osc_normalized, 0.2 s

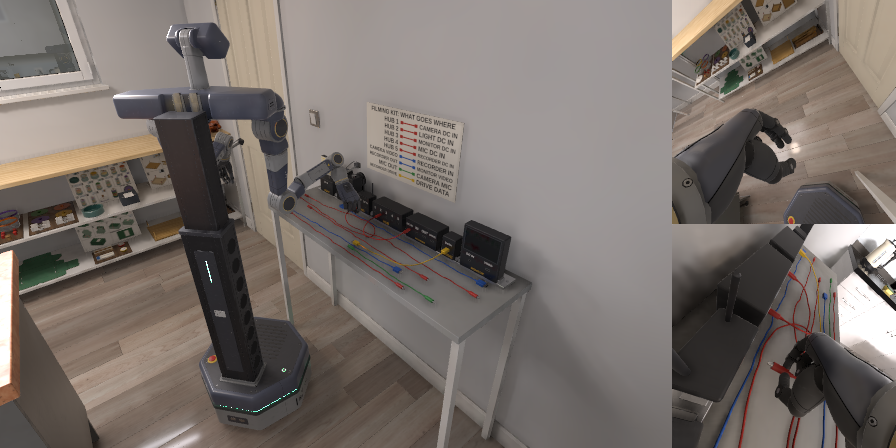R 288 -459 46, 10 2 -100, -73 -68 -8, 0, tips 17 39 104, 19 58 107, 7 45 62, -10 42 56, -22 42 51. L 426 189 109, -4 -22 -97, -46 -86 21, 23, tips 15 -28 124, 23 -66 125, 6 -66 125, -10 -40 66, -21 -39 60. Base. Camera -1172 -741 835, 84 21 -49, 21 -98 -5

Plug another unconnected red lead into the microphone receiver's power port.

[0.095, -0.079, -0.036, -0.003, -0.001, -0.027, 0.99, 0.000, 0.000, 0.000, 0.000, 0.000, 0.000, 0.000, 0.000, 0.000, 0.000, 0.000, 0.000, 0.000, 0.000, 0.000, 0.000, 0.000, 0.000, 0.000, 0.000, 0.000, 0.53, 0.000, 0.000, 0.000, 0.000, 0.000, 0.000, 0.000, 0.000, 0.000, 0.000, 0.000, 0.000, 0.000, 0.000, 0.000, 0.000, 0.000, 0.000]
